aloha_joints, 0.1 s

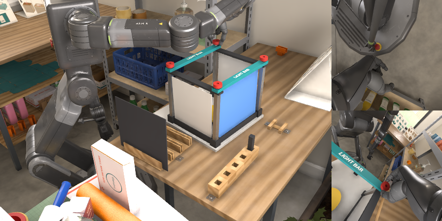R joints 89 29 -73 55 117 -103 -88, 522 -175 1070, 1 0 -100, -52 85 0, 12, tips 15 28 124, 16 66 125, 6 44 69, -10 40 62, -21 40 56. L joints -2 16 -70 32 -24 -23 2, 56 309 388, 14 72 -68, -8 69 72, 27, tips 15 -17 124, 15 -76 126, 7 -44 74, -10 -40 66, -21 -39 59. Torso joints 334. Base. Camera -68 -1364 1629, 24 79 -56, 95 -32 -5
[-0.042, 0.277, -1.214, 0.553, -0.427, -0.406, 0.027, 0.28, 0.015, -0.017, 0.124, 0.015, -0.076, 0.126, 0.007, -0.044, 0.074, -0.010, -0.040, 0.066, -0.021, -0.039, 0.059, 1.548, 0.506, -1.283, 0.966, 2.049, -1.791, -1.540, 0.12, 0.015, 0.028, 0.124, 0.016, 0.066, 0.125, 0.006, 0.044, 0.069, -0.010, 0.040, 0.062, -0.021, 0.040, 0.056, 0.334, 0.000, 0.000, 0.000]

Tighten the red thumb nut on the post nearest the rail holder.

[-0.041, 0.273, -1.214, 0.545, -0.430, -0.402, 0.030, 0.28, 0.015, -0.017, 0.124, 0.015, -0.075, 0.126, 0.007, -0.044, 0.074, -0.010, -0.040, 0.065, -0.021, -0.039, 0.059, 1.519, 0.623, -1.266, 1.155, 2.025, -1.588, -1.245, 0.00, 0.015, 0.038, 0.122, 0.017, 0.056, 0.123, 0.006, 0.044, 0.066, -0.010, 0.040, 0.059, -0.021, 0.041, 0.054, 0.334, 0.000, 0.000, 0.000]
